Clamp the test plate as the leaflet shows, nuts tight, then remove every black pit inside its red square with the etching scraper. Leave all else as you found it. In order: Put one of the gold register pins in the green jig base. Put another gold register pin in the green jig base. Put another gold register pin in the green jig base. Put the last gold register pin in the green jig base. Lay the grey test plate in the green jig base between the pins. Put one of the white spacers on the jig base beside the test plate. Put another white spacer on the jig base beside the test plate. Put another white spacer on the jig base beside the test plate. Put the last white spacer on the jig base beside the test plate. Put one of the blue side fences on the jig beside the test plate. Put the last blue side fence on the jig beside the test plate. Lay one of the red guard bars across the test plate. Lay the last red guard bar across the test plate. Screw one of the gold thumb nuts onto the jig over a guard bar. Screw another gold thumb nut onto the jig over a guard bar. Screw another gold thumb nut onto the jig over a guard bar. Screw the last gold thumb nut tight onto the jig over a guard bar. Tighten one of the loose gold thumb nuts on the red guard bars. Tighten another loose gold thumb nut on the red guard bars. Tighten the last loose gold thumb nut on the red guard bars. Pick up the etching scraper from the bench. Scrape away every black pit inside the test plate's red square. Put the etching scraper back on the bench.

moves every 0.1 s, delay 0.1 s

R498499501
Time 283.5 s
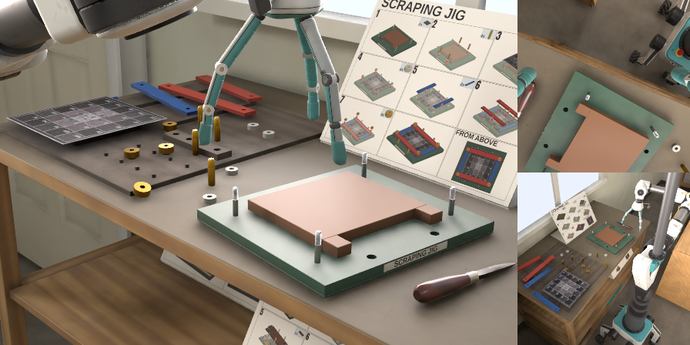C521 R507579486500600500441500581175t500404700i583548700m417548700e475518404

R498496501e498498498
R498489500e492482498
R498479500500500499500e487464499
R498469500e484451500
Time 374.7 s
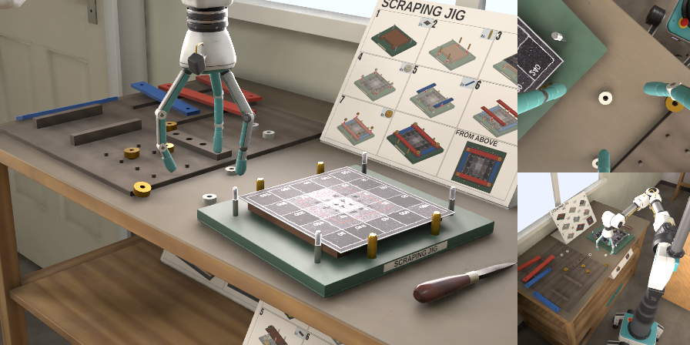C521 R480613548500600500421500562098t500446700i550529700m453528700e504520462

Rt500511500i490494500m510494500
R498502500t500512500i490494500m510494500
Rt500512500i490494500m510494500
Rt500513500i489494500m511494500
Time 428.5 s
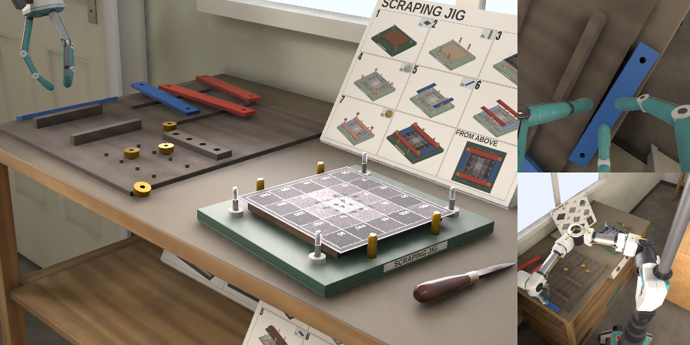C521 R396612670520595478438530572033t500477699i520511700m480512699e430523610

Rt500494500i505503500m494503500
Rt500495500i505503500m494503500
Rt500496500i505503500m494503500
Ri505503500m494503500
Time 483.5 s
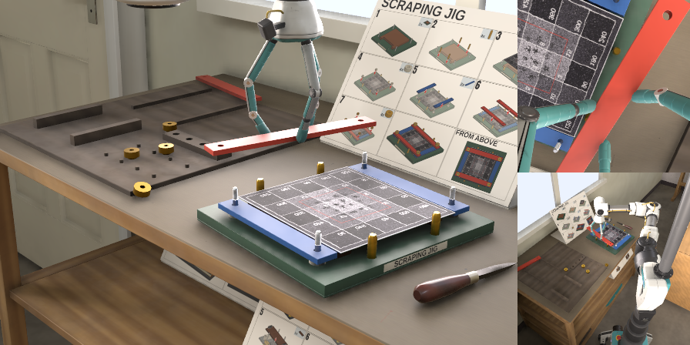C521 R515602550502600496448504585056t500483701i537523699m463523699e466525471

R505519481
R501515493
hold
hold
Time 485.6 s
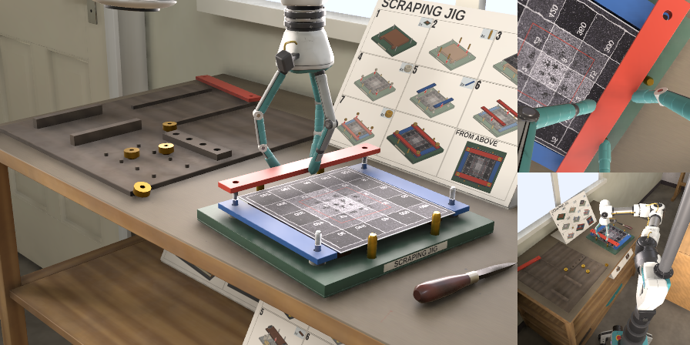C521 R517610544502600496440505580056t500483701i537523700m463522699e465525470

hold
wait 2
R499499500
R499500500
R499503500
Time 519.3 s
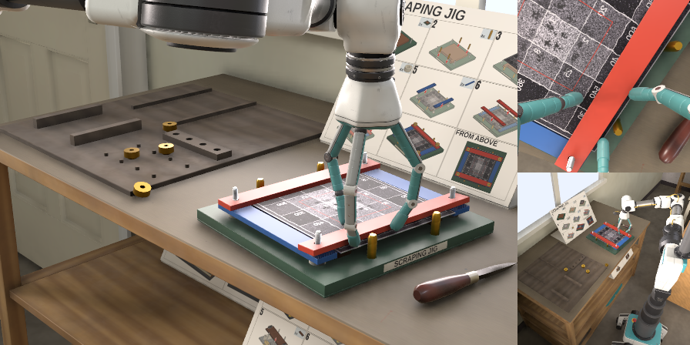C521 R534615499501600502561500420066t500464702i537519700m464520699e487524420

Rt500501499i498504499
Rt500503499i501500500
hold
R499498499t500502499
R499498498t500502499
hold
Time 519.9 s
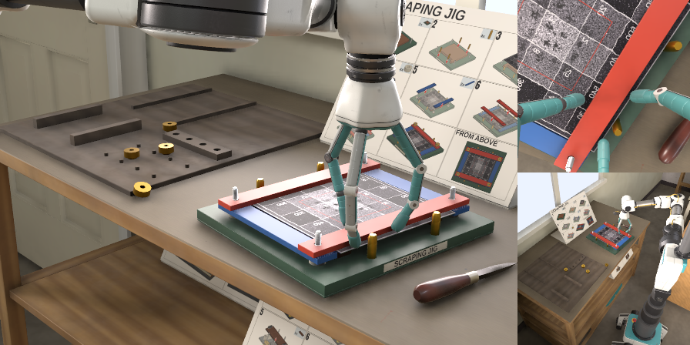C521 R534615499501600502561500421065t500468700i536522699m463521699e487524420

R499499498
R499499499
hold
hold
R499489500
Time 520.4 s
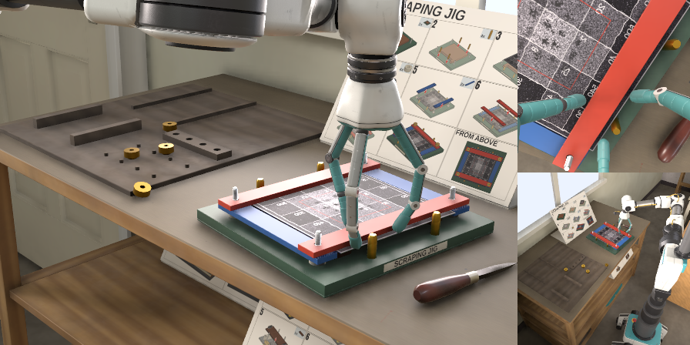C521 R535615499501600502561500420064t500469700i536522699m463521699e486524420

R498480500
R499474500
R498476499
R499484500
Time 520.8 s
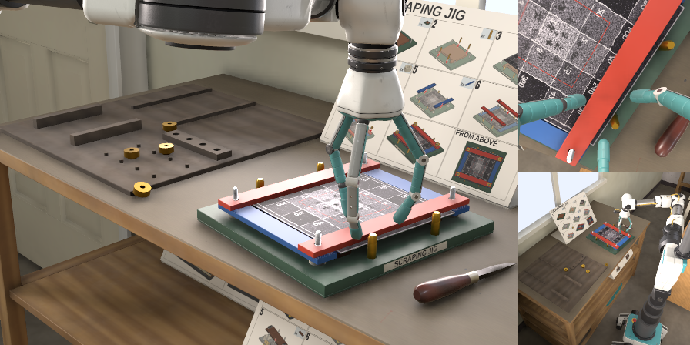C521 R535610499502600502561500420064t500469700i536522699m463521699e486524419

R499491500
hold
hold
R498498500
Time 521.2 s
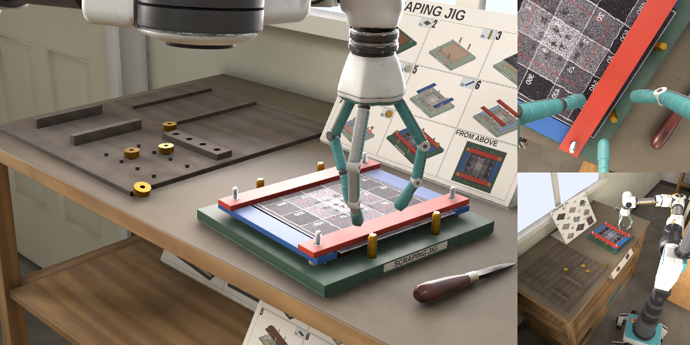C521 R535607499501600502561500420064t500469700i536522699m463521699e486524419

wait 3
R498499500
hold
hold
R489490507500491500500t500503500i496497500m505497500
R479483514499481500500i491494500m510495500
R465482525499470500500i490494500m510494500
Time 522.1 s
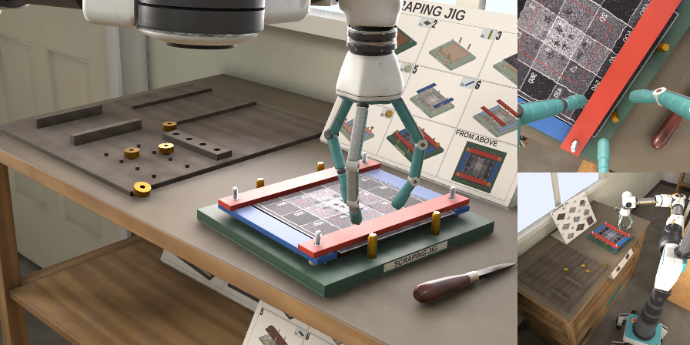C521 R532606500501600502566500425056t500471700i533519699m468518699e486524419

R455487532499463499500t500502500i499499500m501499500
R448494537499459500500t500508498i493496498m508496498
R444497538499457500500t500500499i498499500m502499500
R443498539499457500500t500498500i497498500m503498500
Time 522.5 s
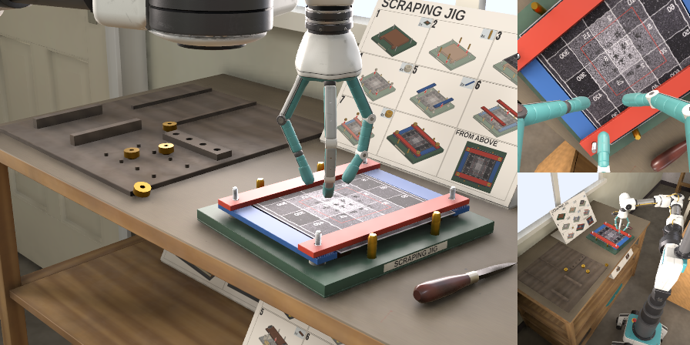C521 R517603511501600501592499460040t500476698i525514698m476514698e489525423

R443498539500457500500i499500501m500500501
R443499539500457500500
R444499539499457501500
R444499539499457501500
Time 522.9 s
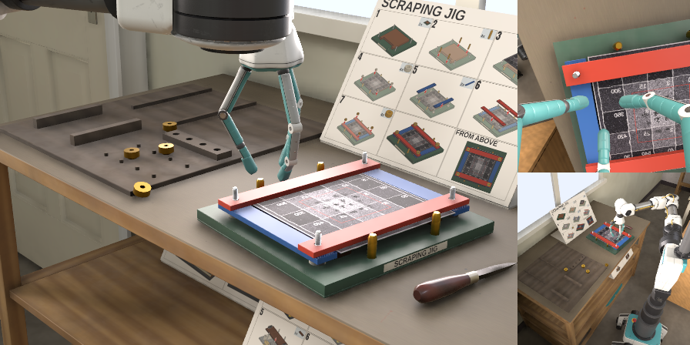C521 R500603524502600501600498507043t500472699i524514699m476514699e493528432

R444499540499457501500e516511541
R445499541500457501500e515508544
R446499542500457500500
R448499544500457500500
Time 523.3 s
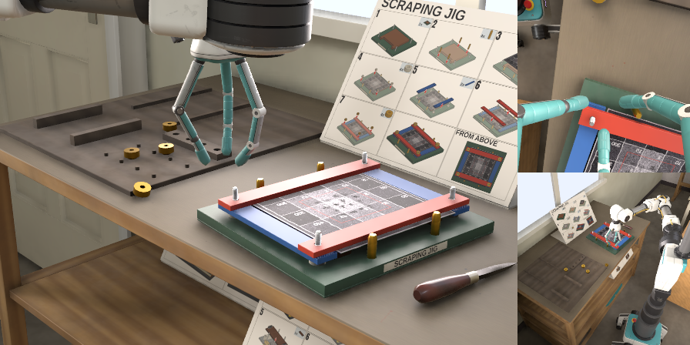C521 R482603537501600500585499553043t500472699i524514699m476514699e499531447

R447499544499457500500
R446501544500457501500
R445504540500458501500
R448513533500460501500
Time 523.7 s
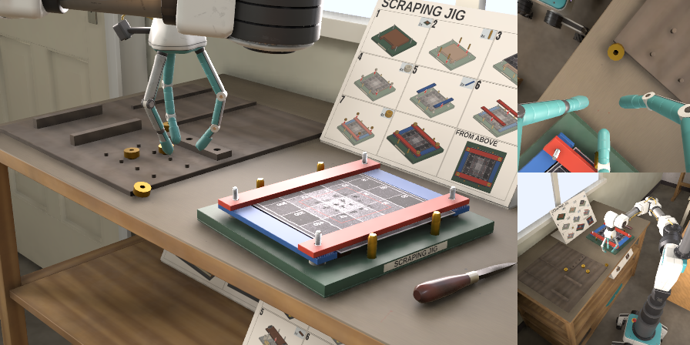C521 R465603551500600500551500586043t500472699i524514699m476514699e501535468

R453521524500463500500
R467526513500471500500
R480526505500481500500
R491518501501490500500
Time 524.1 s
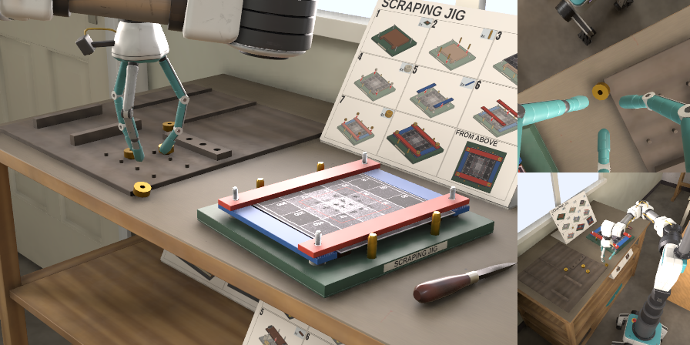C521 R453611558500600499518501598043t500472699i524514699m476514699e501541480

hold
hold
hold
R499499500500500500500
hold
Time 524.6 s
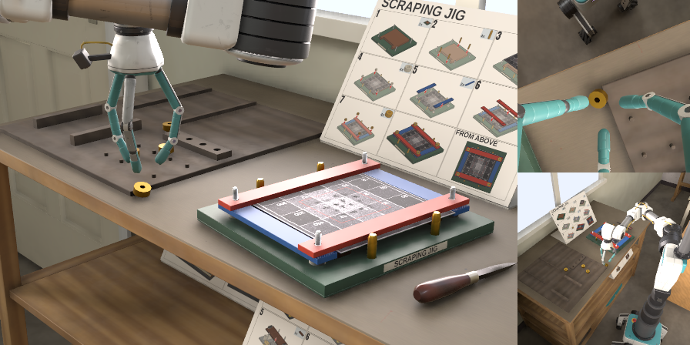C521 R453614558500600500514500599043t500472699i524514699m476514699e500542480

R501503496504500505500
R504510490511500512500
R506518485516500518500
R506523485518500519500
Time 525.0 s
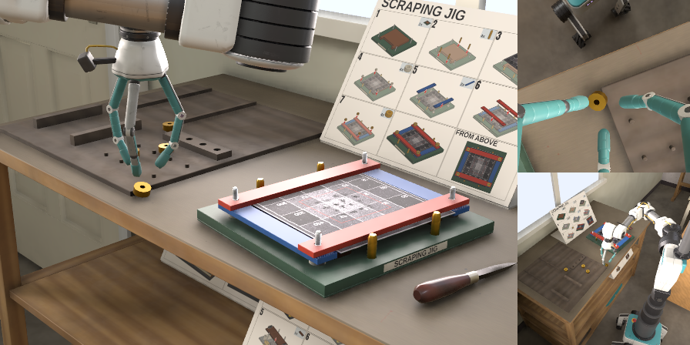C521 R453616556490599508514493599043t500472699i524514699m476514699e501542468

R503523491516500515500
R500520498510500509500
R497514501
R496508502
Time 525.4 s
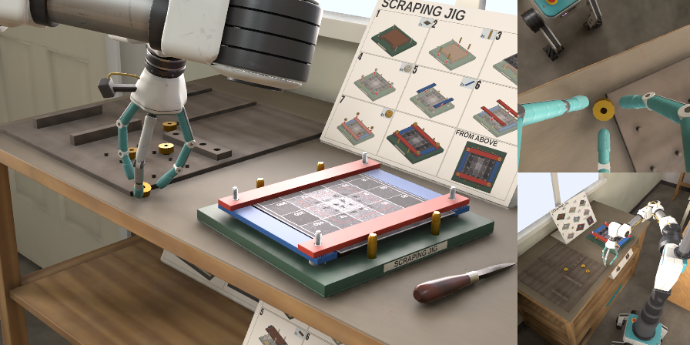C521 R453623555477595521516482597043t500472699i524514699m476514699e499542454

hold
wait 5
R499500499t500499500
Rt500499501
hold
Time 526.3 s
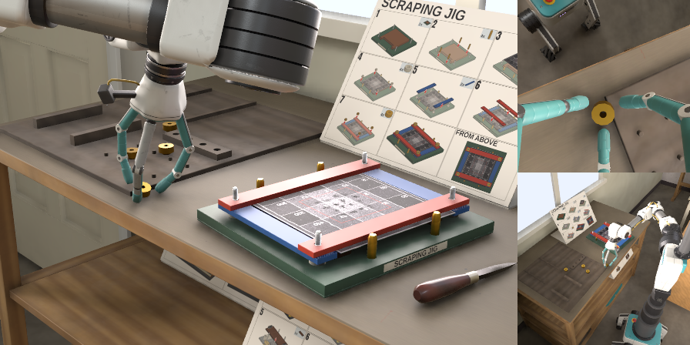C521 R453624555477595522516482597042t500473699i524514699m476514699e499543454

hold
R499500500
hold
Rt500502500i499499500m502499500
R499499500t500505500i497498500m504497500
R499498500500501500500t500505500i497498500
Rt500505500i497498500m504498500
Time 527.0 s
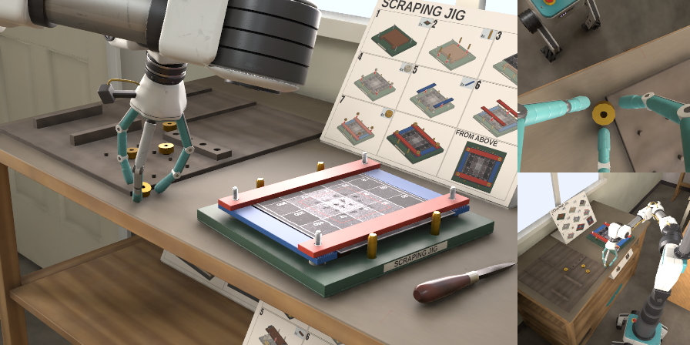C521 R453624555477595521516482597036t500477700i522513699m479512699e499543454

Rt500505500i497498500m504498500
Rt500505500i497498500m504498500
Rt500505500i497498500m504498500
Rt500501500i497498501m504498500
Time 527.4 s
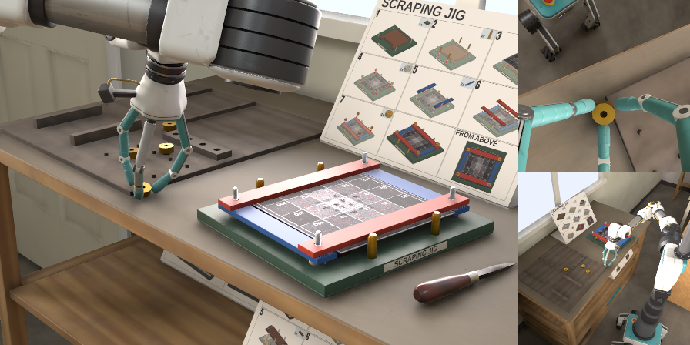C521 R453624555477595521516482597026t500482700i518511699m483510699e499543454

R499497500i497498501m500499500
R499486500501499500500i496498500e500491498
R501472501501496499500t500506498i496497498m505497498
R510458504503483495500t500512496i489493495m515492495
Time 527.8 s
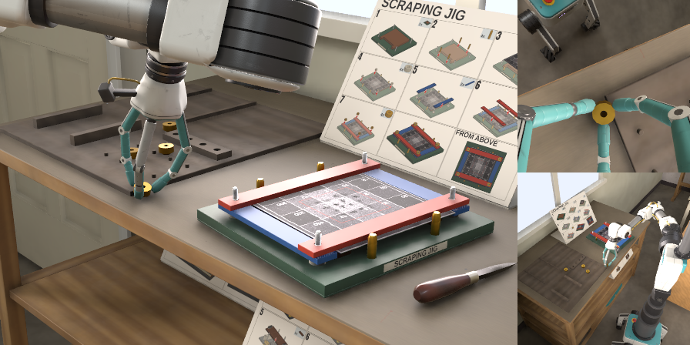C521 R453622555477595522516482597025t500482700i516509700m483509700e499541453

R522451507504469490500t500515495i485491494m519490493
R535454506505457487500m517490494
R543462503506451486500
R552473502505448486500t500514496i484490494m516488494
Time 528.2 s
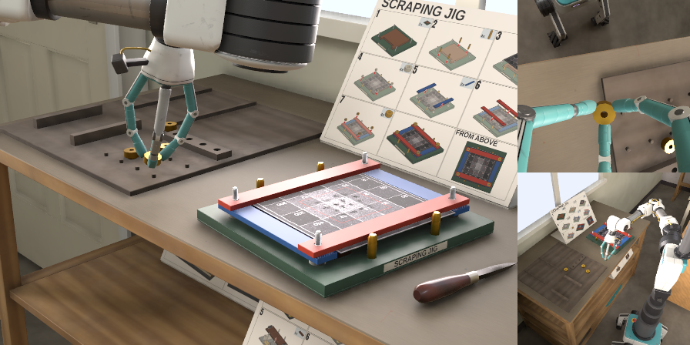C521 R461608557480596519482477596021t500484699i515509699m486510699e500536455

R558481503505447486500t500516495i482489493m519487492
R562488505504447487500t500517494i480487491m521486491
R564493507504447488500t500518494i479487491m522485491e502495509
R564496507503447488500m522485490
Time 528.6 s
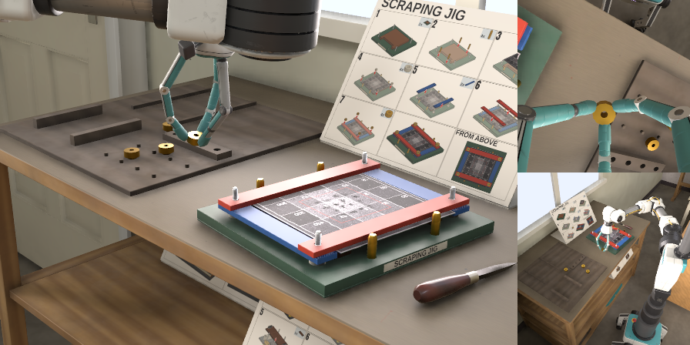C521 R480602558484598514429479567021t500484699i515509699m486509699e500534457

R564498507503446488500
R564498507502446489500
R565498506501446489500
R564498506501446490500
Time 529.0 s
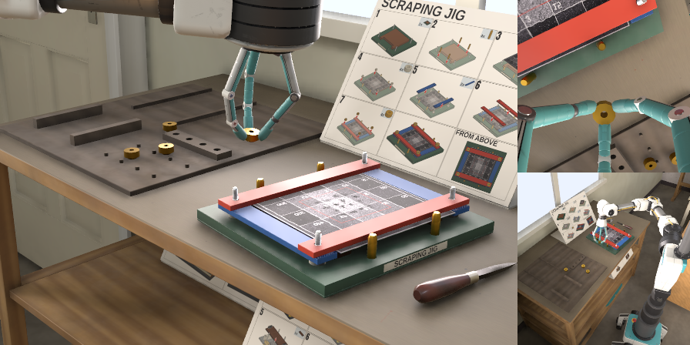C521 R502602560489599509402487515021t500484699i515509699m486509699e501534462

R565498506500446491500
R564498506500446492500e501500527
R563499507499446492500m521484490e501498531
R560500506499449493500e500497531
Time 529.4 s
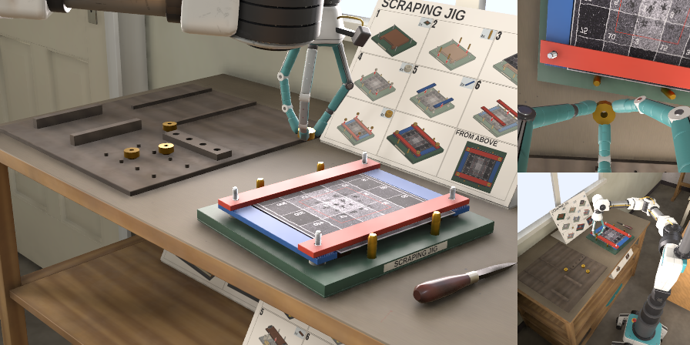C521 R524602561493600504410496457021t500484699i515509699m486509699e502534471

R553503505498453493500
R538509503498464495500
R522514502498476496500
R509512501499487498500
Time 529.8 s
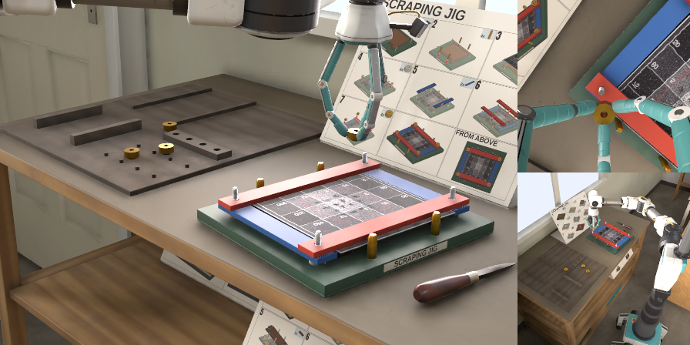C521 R540604563498600500441499419021t500484699i515509699m486509699e501534480

Rt500512496i486490495m514488494
hold
R498499499501500499500t500513496
R498499499m515489494
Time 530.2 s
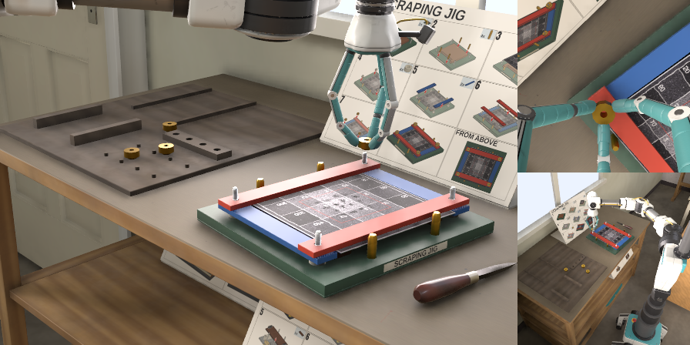C521 R542607563499600499447499415021t500483699i515509699m485508699e501535480

hold
hold
R497500499
R497501499
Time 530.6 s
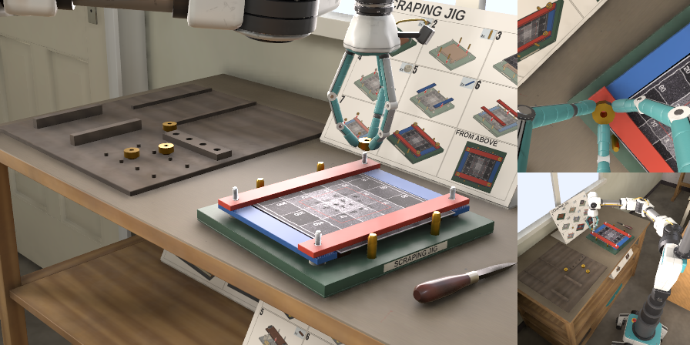C521 R542607563500600500447500415021t500483699i515509699m485509699e501535480

R497502499
R497502499
R498503499
R498503499
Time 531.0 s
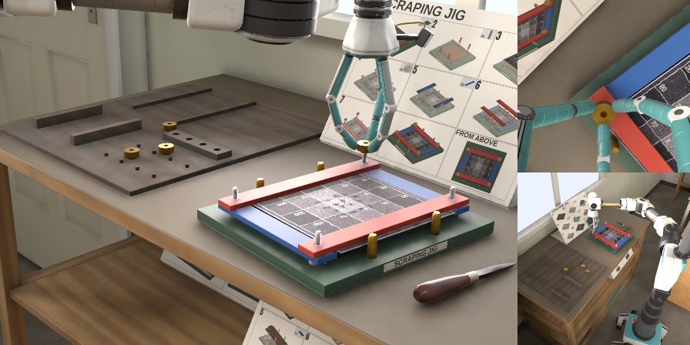C521 R542609563500600500447500415021t500483699i515509699m485509699e501535479

hold
hold
hold
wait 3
R498497500i487489494
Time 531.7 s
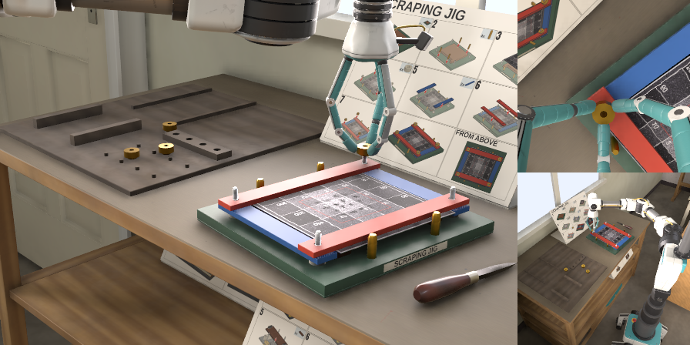C521 R542610563500600500447500415021t500483699i515509699m485509699e501536479

hold
hold
R498501499
R498504499
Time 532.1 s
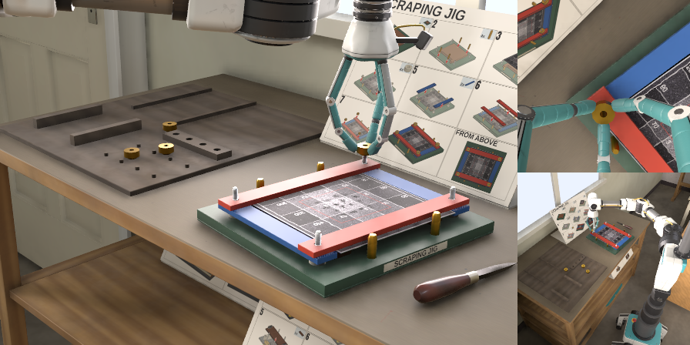C521 R542609563500600500447500415021t500483699i515508699m485509699e501536479

R498507499
R499507500i486491495m514488494
R499505500
hold
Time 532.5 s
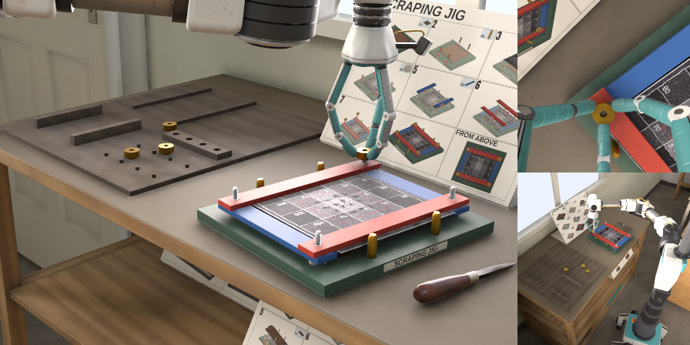C521 R542612563500600500447500415021t500483699i515508699m485508699e501537479

hold
Ri487490494
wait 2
R498499499500523500500i487490495
R498499499500547500500
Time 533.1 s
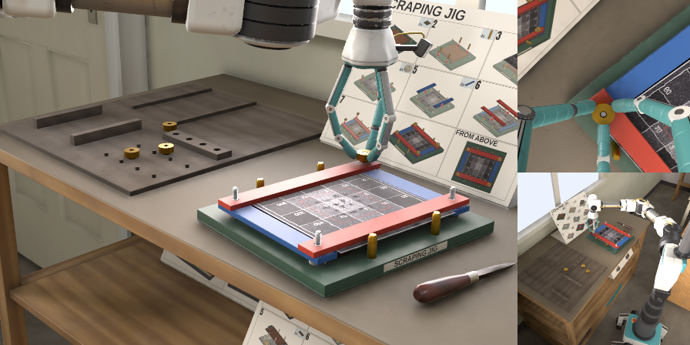C521 R542612563500600500447500415021t500483699i515508699m485508699e501537479

R498499499499567500500e499501501
R498499499499574500500
R498499499499576500500
R498499499500577500500t500515495i484490494m516486493
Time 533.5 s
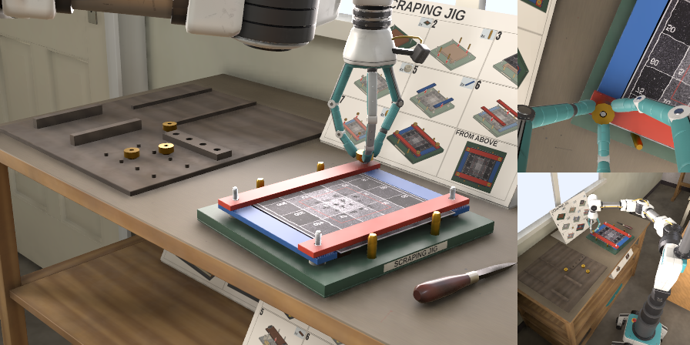C521 R542612563499600500405499469021t500483699i515508699m485508699e501537480

R498499499500577499500t500517495i482489493m519485492
R498499499500577499500t500519494i480487492m521483490e500502502
R499499499499577500500
R499499499500577500500i481487492
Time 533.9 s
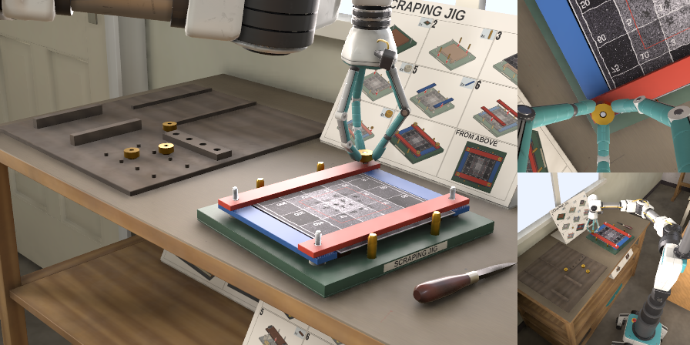C521 R542612563500600500414500551021t500483699i514508699m485508699e501538479

R499499499500577500500
R498499499500576500500e500502502
R498499499500576500500
R498499499500577500500
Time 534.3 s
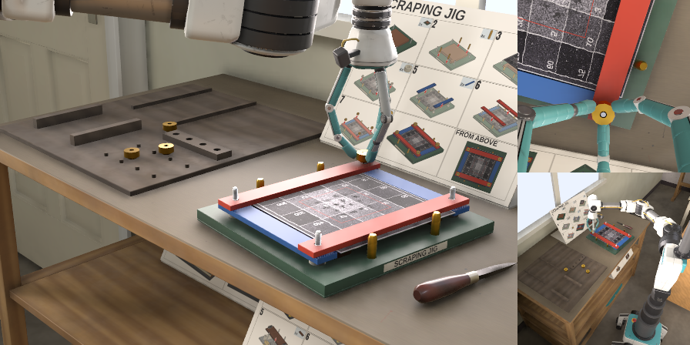C521 R542612563500600500482500598021t500483699i514508699m485508699e501539479

R498499498500577500500
R498499498500577500500
R498499499499577500500e499502503
R498499499499577500500
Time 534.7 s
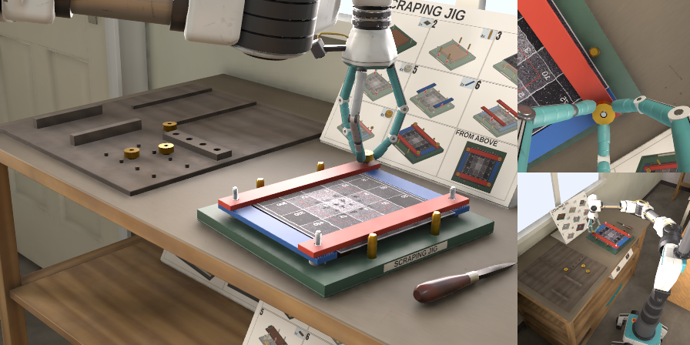C521 R542612563500600500562500578021t500484699i515509699m485509699e501540479

R498499499500577500500
R497499499500576500500
R497499499500576500500
R497499499500576500500e499503501
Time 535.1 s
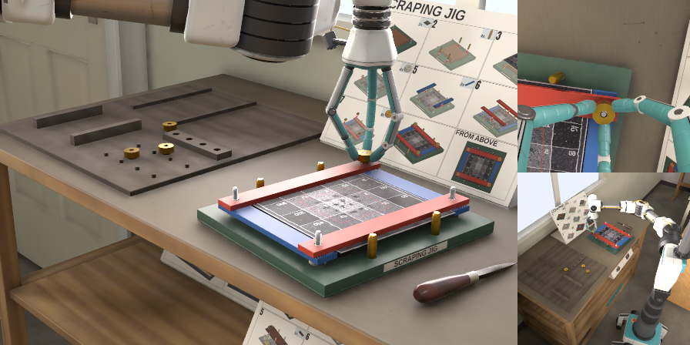C521 R542612563500600500600500505021t500484699i515508699m486509699e501541480

R497499499500577500500
R497499499500577500500
R497499499499577500500
R497499499499573500500e499503503
